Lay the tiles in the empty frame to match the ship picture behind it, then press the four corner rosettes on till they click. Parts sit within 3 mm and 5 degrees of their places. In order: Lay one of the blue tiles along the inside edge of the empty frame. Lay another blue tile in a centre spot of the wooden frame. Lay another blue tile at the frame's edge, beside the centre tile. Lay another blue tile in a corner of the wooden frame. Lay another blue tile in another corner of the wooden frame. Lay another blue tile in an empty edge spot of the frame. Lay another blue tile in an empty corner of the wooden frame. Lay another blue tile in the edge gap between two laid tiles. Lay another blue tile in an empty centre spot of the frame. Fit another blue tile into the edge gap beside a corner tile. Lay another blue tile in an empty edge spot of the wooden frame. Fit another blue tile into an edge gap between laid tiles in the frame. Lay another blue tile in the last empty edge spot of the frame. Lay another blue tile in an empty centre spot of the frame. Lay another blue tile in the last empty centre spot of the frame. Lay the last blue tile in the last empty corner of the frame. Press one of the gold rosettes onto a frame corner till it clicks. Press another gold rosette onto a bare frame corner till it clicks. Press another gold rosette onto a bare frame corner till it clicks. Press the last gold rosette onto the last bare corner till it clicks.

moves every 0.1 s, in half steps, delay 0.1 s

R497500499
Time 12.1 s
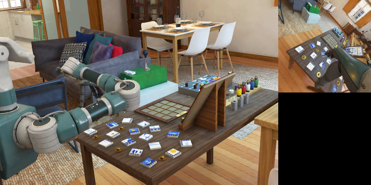C520 R430635613500600499551501586096t515488623i521606624m504606625r487607622l472604602e481603540

R497496499
R497488499e500490500
R497476499e500478500
R497466499e500466500
R496458498e500460500
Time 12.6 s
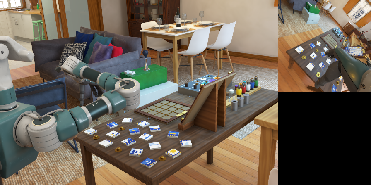C520 R430632613500600499551501586096t515488623i521606624m504606625r487607622l472604602e481601540

R497448499e500452500
R497442499e500448500
R497442499e500448500
R496446498e500450500
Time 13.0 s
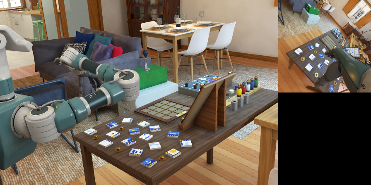C520 R430621613500600499551501586096t515488623i521606624m504606625r487607622l472604602e481589540

R497450499e500452500
R496452500e500454500
R497456499e500458500
R496456498e500458500
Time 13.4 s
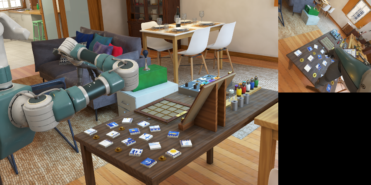C520 R430611613500600499551501586096t515488623i521606624m504606625r487607622l472604602e481580540

R497454499e502456499
R497452499e500454500
R497452499e500454500
R496454498e500456500
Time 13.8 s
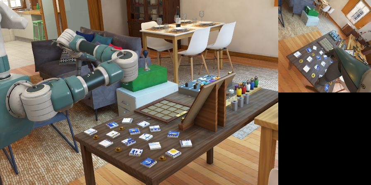C520 R430602613500600499551501586096t515488623i521606624m504606625r487607622l472604602e481570540

R497456499e500456500
R497456499e500456500
R497452499e500454500
R495450499e500454500
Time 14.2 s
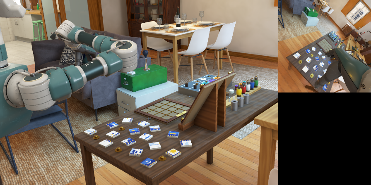C520 R430594613500600499551501586096t515488623i521606624m504606625r487607622l472604602e481563540

R495454499e500456500
R496460500e500460500
R497468499e502466499
R497476499e502474499
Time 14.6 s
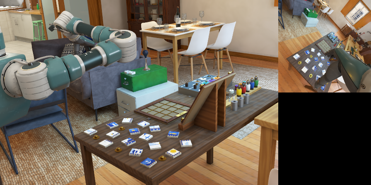C520 R430585613500600499551501586096t515488623i521606624m504606625r487607622l472604602e481554540

Re502484499
hold
hold
hold
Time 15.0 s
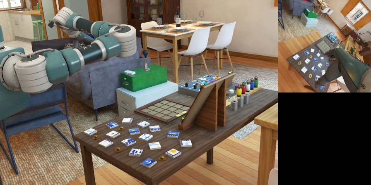C520 R430582613500600499551501586096t515488623i521606624m504606625r487607622l472604602e481550540

hold
hold
B503504498
B510511493
B519521486
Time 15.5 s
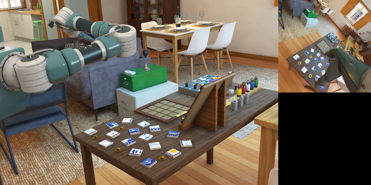C520 R430582613500600499551501586096t515488623i521606624m504606625r487607622l472604602e481550541

B529530480
B536539475
B542545471
B546549468
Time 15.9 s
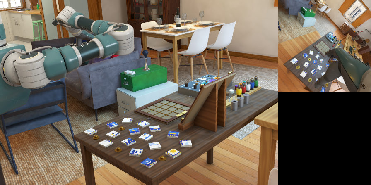C520 R432582627500600499556501583096t515488623i521606624m504606625r487607622l472604602e479551550

B548550467
B548550467
B546548468
B542544471
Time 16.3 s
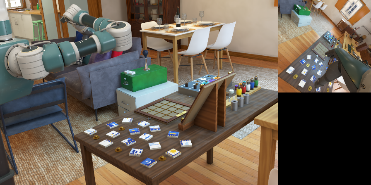C520 R437582650500600499564501577096t515488623i521606624m504606625r487607622l472604602e476551570

B537538474
B530531479
B522523484
B512514491
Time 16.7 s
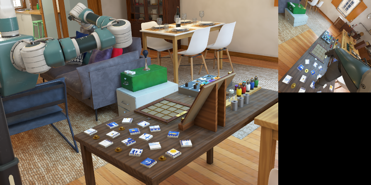C520 R442582663500600499568501573096t515488623i521606624m504606625r487607622l472604602e476550579

B504506496
B501505499
B501511498
B503519495
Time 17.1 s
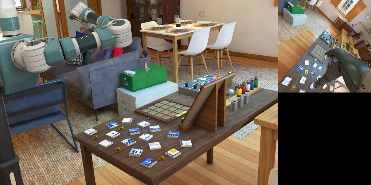C520 R442582664500600500569501572096t515488623i521606624m504606625r487607622l472604602e475550582

B505527493
B507534491
B508541489
B508547487
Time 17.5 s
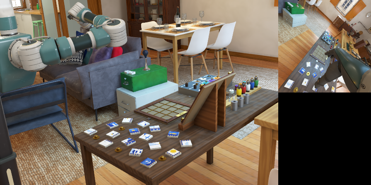C520 R437582674500600499571501570096t515488623i521606624m504606625r487607622l472604602e467550591

B509552486
B510556485
B511560484
B512564483
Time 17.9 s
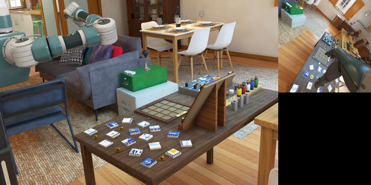C520 R429582687500600499574501568096t515488623i521606624m504606625r487607622l472604602e459550601

B512568482
B513570481
B513572481
B513573481
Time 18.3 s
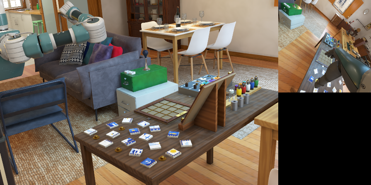C520 R418582708500600499577501563096t515488623i521606624m504606625r487607622l472604602e441550623

B513574481
B514573480
B514572480
B513570481
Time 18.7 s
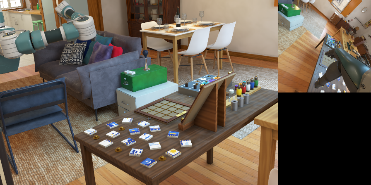C520 R410582727500600499580501560096t515488623i521606624m504606625r487607622l472604602e430550637

B512567482
B511564483
B511560484
B510556485
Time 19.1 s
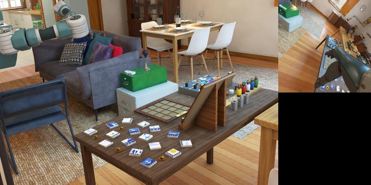C520 R401582748500600499583501555096t515488623i521606624m504606625r487607622l472604602e415550660

B509551487
B508545488
R497498498 B507539490
B506533491
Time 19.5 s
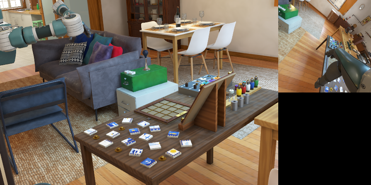C520 R397582761500600499585501552096t515488623i521606624m504606625r487607622l472604602e409550671

B504526493
B503519495
B502511497
hold
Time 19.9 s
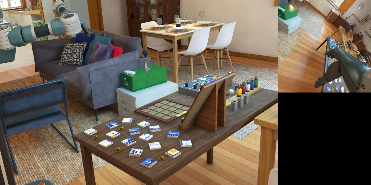C520 R394582769500600499586501551096t515488623i521606624m504606625r487607622l472604602e404550680

B503501498
B507500497
B512500494
B517500493
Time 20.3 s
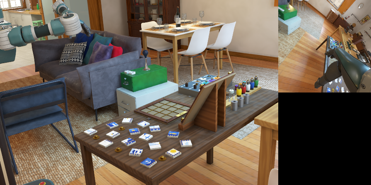C520 R396582768500600500586501550096t515488623i521606624m504606625r487607622l472604602e405550680

B522501491
B528501489
B532501487
B536500485
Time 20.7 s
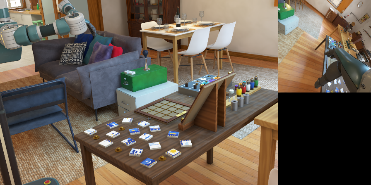C520 R406582771500600499588501548096t515488623i521606624m504606625r487607622l472604602e412551682

B539500483
B542500481
B545500480
B548500479
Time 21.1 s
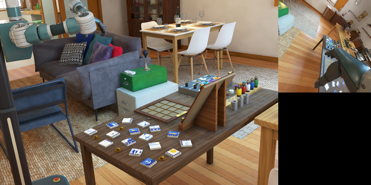C520 R424582773499600499590501544096t515488623i521606624m504606625r487607622l472604602e424550684

B552500479
B554500478
B555500477
B556499475
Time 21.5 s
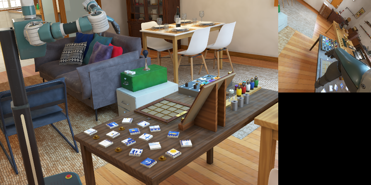C520 R446582775499600499592501538096t515488623i521606624m504606625r487607622l472604602e441550686

B557499475
B558499475
B558500476
B557500476
